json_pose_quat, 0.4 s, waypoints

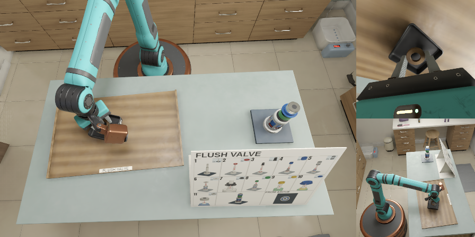R 451 -457 935, 0 0 -100, -2 100 0, 46. Base. Camera 868 -363 1688, -31 20 -93, 60 80 -3
{"arm": {"position": [0.451, -0.457, 0.935], "rotation": [0.000, -0.009, 1.000, -0.001], "gripper": 0.046}, "base": [0.000, 0.000, 0.000]}

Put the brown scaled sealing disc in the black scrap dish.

{"arm": {"position": [0.451, -0.455, 0.906], "gripper": 0.035}}
